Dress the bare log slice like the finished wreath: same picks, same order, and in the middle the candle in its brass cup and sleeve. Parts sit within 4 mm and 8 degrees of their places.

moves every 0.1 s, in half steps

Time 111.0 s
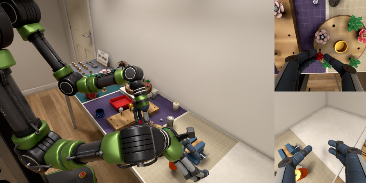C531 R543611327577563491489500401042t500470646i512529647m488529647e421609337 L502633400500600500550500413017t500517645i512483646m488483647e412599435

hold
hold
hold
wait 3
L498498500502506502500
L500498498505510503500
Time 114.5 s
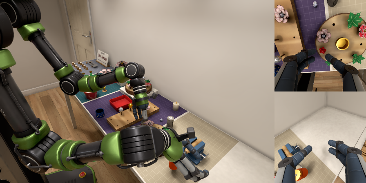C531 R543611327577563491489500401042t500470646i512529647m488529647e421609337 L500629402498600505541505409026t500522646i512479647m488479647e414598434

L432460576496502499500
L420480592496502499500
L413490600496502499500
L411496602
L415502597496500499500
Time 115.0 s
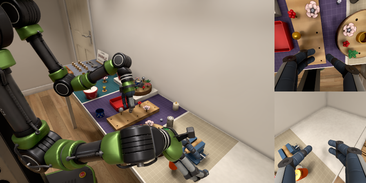C531 R543611327577563491489500401042t500470646i512529647m488529647e421609337 L484625420500600502540502409028t500523646i512478647m488478647e401605442

L420508590
L435518572
L455528548
L476530524500502500500
hold
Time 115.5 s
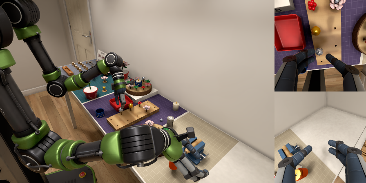C531 R543611327577563491489500401042t500470646i512529647m488529647e421609337 L474629431500600500540500409028t500523646i512478647m488478647e388608446

hold
hold
hold
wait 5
L498514502
L498530502
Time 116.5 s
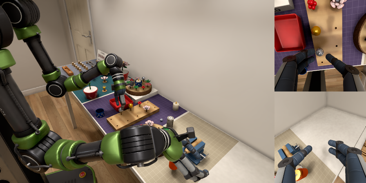C531 R543611327577563491489500401042t500470646i512529647m488529647e421609337 L474630431500600500540500408028t500523646i512478647m488478647e388609446

L498540502
L496538501
L496526501
hold
hold
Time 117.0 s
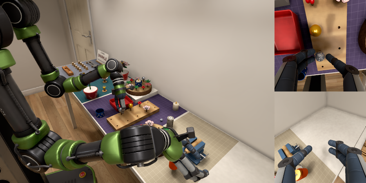C531 R543611327577563491489500401042t500470646i512529647m488529647e421609337 L474637431500600500540500408028t500523646i512478647m488478647e385609446

Lt500495500i500504500m500505500
L498500500t500494500i500505500m500506500
Lt500494500i500505500m500506500
Lt500499500i500505500m500501500
Lt500498499i500501500m500503499
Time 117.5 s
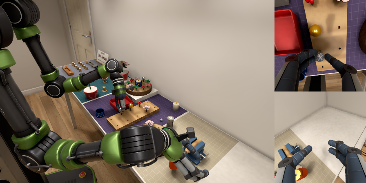C531 R543611327577563491489500401042t500470646i512529647m488529647e421609337 L474637431500600500540500408020t500519646i512483647m488481648e385609446

Lt500494498i500502499m500505498
hold
hold
L498480500i500503499
L498460500m500505498
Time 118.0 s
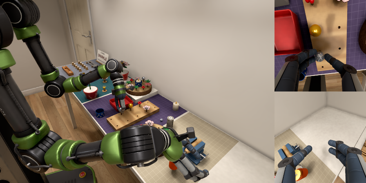C531 R543611327577563491489500401042t500470646i512529647m488529647e421609337 L474637431500600500540500408019t500518646i512483647m488482647e385609446

L500438500
L502428500
L513432492500504500500
L530442483500510500500
L559462464500522500500
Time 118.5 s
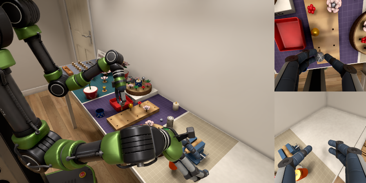C531 R543611327577563491489500401042t500470646i512529647m488529647e421609337 L476625430500600500538500408019t500518646i512483647m488482647e392608446

L585480449498532500500
L605490438498540500500
L615496432500542500500
L618496430500544500500
L618496428500544498500
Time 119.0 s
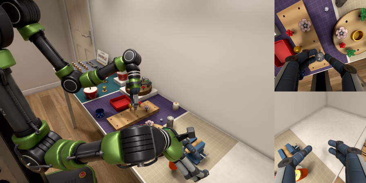C531 R543611327577563491489500401042t500470646i512529647m488529647e421609337 L496623419499600500514500401019t500518646i512483647m488482647e414599442

L618496430500544498500
L616498430498544498500
L602500441498542498500
L583504450498536498500
L559520464500526498500
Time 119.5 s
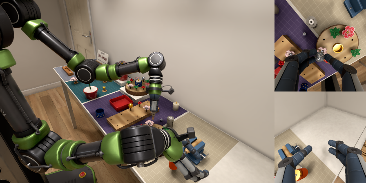C531 R543611327577563491489500401042t500470646i512529647m488529647e421609337 L518623406499600500485500401019t500518646i512483647m488482647e437581436

L540536475
L522546486
L511544494
L504532499
hold
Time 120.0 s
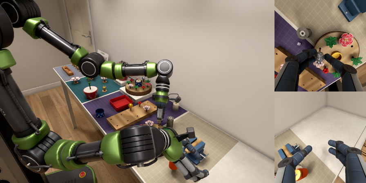C531 R543611327577563491489500401042t500470646i512529647m488529647e421609337 L524631402500600500478500402019t500518646i512483647m488482647e443573433

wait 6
L496498501
hold
hold
hold
L496500499
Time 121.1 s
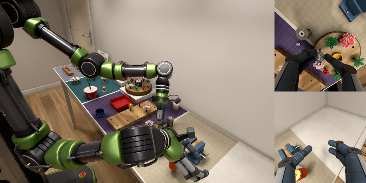C531 R543611327577563491489500401042t500470646i512529647m488529647e421609337 L524632402500600500478500402019t500518646i512483647m488482647e442573433

L496504499
L496510499
L496514501
L498520500
L498522500
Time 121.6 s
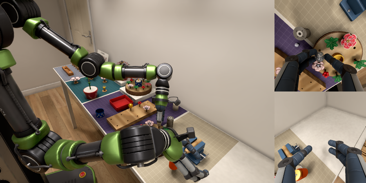C531 R543611327577563491489500401042t500470646i512529647m488529647e421609337 L524634402500600500478500402019t500518646i512483647m488482647e442573433

L496522501
L496516503
hold
hold
hold
Li500504498m500505499
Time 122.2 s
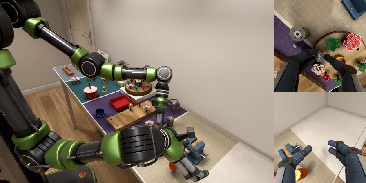C531 R543611327577563491489500401042t500470646i512529647m488529647e421609337 L524637402500600500478500402019t500518646i512483647m488482647e443573433

hold
Lt500496498i500503499m500504499
Lt500499500i500501500m500501500
Lt500501500i500499501m500499500
Lt500502500i500497500m500498500
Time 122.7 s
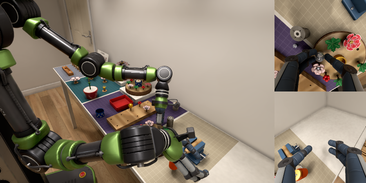C531 R543611327577563491489500401042t500470646i512529647m488529647e421609337 L524637402500600500478500402021t500519646i512482647m488481647e443573433

Lt500503500i500496500m500497500
Li500497500
hold
hold
R497498505t500505500i500496500m500495500 L498494500m500500499
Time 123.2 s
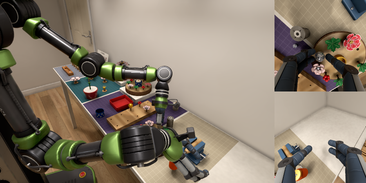C531 R543611327577563491489500401042t500470646i512529647m488529647e421609337 L524637402500600500478500402026t500522646i512479647m488478647e443573433

R491498520501498504500t500506500i500495500 L498478500
R483500541501498508500t500506500i500495500m500495500 L496456501
R474500573500498514500t500505500i500495500m500495500 L495432505
R466502599501496520500t500504498i500497499m500497499 L492416513500498498500
R459502620500496524500t500510497i500493498m500492498 L483418533501494492500
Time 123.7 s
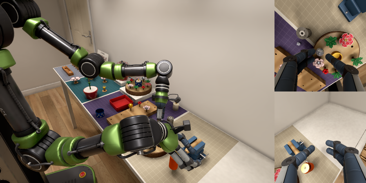C531 R540611336573568492490499401027t500478645i512522646m488522647e420609339 L524629403500600500479500402026t500522646i512479647m488479646e442574434

R455504631500496526500t500500501i500499500m500499500 L471432558502490486500
R452504638501496528500t500498501i500500501m500500501 L456448586502484477500
R452504638503494528500t500496501m500502501 L445456608503480471500
R452504640503494528500 L437460622503476467500
R452504640503494528500 L434460628504476465500
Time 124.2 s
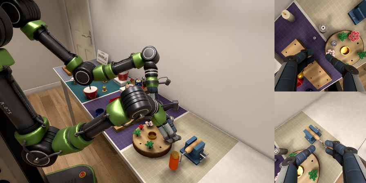C531 R531613362559580495493498400025t500478645i512521647m488521647e421609343 L517618419515599502489504401026t500522646i512479647m488479646e428589441

R452504640501494528500 L434460628504476465500
R452506638501496528500 L434460630504476465500
R452506638501496528500 L436462630504476465500
R452506640503496528500 L436462630504476465500
R452504640503494530500 L436462628504476465500
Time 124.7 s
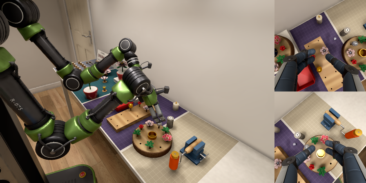C531 R522615387545589496496498400025t500478645i512521647m488521647e427608349 L506611442536593508505506400026t500522646i512479647m488479646e408602450

R452506640503494530500 L436462628504476465500
R454504637503494528500 L436464628504476465500
R454506637503494528500 L436464628504476465500
R454506637503496528500 L438464628504476463500
R454506637503496528500 L438464626504476465500
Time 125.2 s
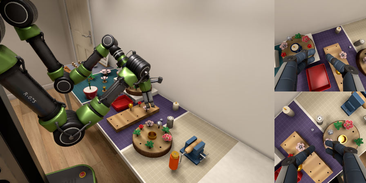C531 R512616418524597499500498400025t500478645i512521647m488521647e435604360 L493603471557580518525504403026t500522646i512479647m488479646e391607453

R454506637503496530500 L441464621504476465500
R453508635503494530500 L444466613505478469500
R457518623503494530500 L455472593506482473500
R465530605502494526500 L465478569505486481500
R471554582501496518500 L478488540502492488500
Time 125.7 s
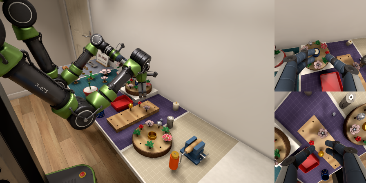C531 R503620444505600500504500400025t500478645i512521647m488521647e442598373 L484597492569566529538500407026t500522646i512479647m488479646e380610453

R478572560
R484576537 L495496505
R491564518502500502500
R495542507
hold
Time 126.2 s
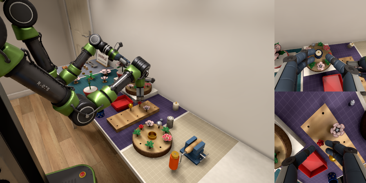C531 R500632452500600500505500400025t500478645i512521647m488521647e441597375 L482596495571564530540499408026t500522646i512479647m488479646e379610453

R498508498
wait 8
R499498496 L499498496
hold
hold
L499498496
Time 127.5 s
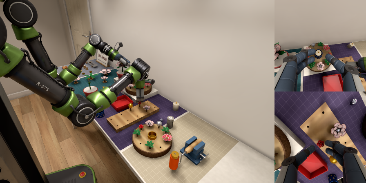C531 R500633452500600500505500400025t500478645i512521647m488521647e441598375 L482596495570564530540499408026t500522646i512479647m488479646e379610453

hold
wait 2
R500512498
R500524498
R497532496
R497532496
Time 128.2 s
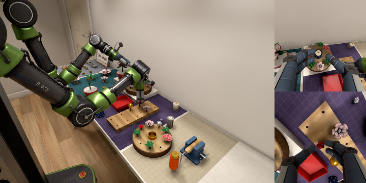C531 R500636452500600500505500400025t500478645i512521647m488521647e440598375 L482596494570564530540499408026t500522646i512479647m488479646e379610453

R497522496
R500512498
hold
Rt500504500i500496500m500496500
Ri500495500m500495500
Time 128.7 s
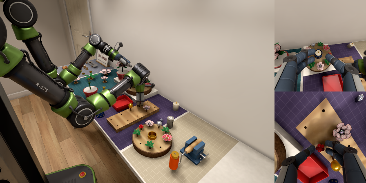C531 R500639452500600500505500400024t500479645i512520647m488520647e440598374 L482596494570564530540499408026t500522646i512479647m488479646e379610453

Rt500505500i500495500m500495500
Rt500505500i500495500m500495500
Rt500501500i500499500m500499500
Rt500503498i500497498m500496498
Rt500504498
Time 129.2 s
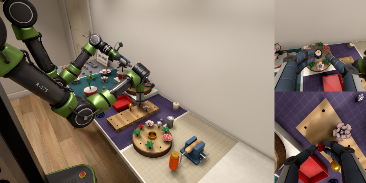C531 R500639452500600500505500400018t500482646i512516647m488517647e440598374 L482596494570564530540499408026t500522646i512479647m488479646e379610453

Rt500506498i500496499m500495498
Rm500496499
Rt500505499
hold
hold
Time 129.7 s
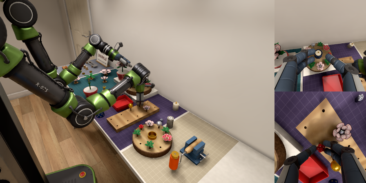C531 R500640452500600500505500400017t500482645i512516647m488517647e440598374 L482596494570564530540499408026t500522646i512479647m488479646e379610453

R498480498
R498458498
R500434498
R501422496
R505420481
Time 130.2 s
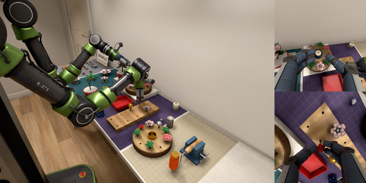C531 R500632452500600501505501400017t500482645i512516647m488517647e441597375 L482596494570564530540499408026t500522646i512479647m488479646e379610453

R508430460
R516450426
R523470397
R532486373
R534494363
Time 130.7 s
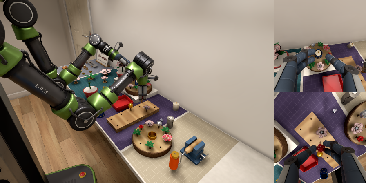C531 R503622440500600501505501400017t500482645i512516647m488517647e442599370 L482596494570564530540499408026t500522646i512479647m488479646e379610453

R535498358
R535498356
R535498356
R535500356
R535500356498500500500
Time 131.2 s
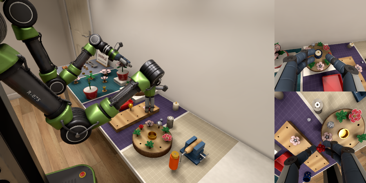C531 R511622412500600501505501400017t500482645i512516647m488517647e441602358 L482596494570564530540499408026t500522646i512479647m488479646e379610453

R535500356
R533500357
R534500363
R530506377
R526516398
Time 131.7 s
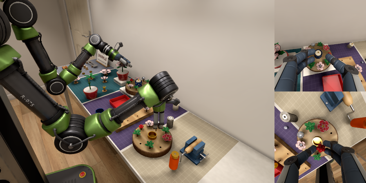C531 R518622384500600501505501400017t500482645i512516647m488517647e443603349 L483596494570564530540499408026t500522646i512479647m488479646e379610453

R518534426
R510550450
R503556471
R500552486
R499536494
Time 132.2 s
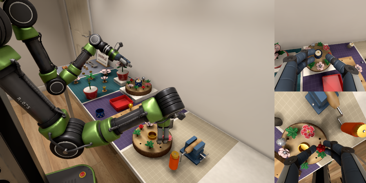C531 R522631372500600500505500400017t500482645i512516647m488517647e441604345 L483596494570564530540500408026t500522646i512479647m488479646e379610453

hold
hold
hold
R498500500
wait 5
R503498504
